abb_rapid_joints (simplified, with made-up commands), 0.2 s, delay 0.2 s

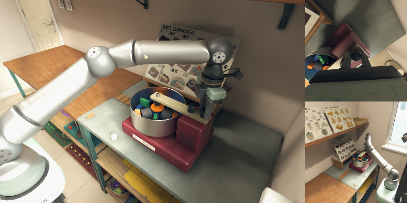R joints 8 63 -78 57 62 95 153, 561 -392 1078, 0 0 -100, -60 -80 0, 29. Torso joints 537. Base. Camera 64 -556 1494, 62 50 -60, 63 -78 0
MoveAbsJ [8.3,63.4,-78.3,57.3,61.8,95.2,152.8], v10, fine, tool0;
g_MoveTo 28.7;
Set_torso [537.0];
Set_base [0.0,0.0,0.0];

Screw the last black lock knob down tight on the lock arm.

MoveAbsJ [8.3,63.4,-78.4,57.3,61.9,95.3,155.5], v10, fine, tool0;
g_MoveTo 0.2;
Set_base [0.0,-0.2,0.0];
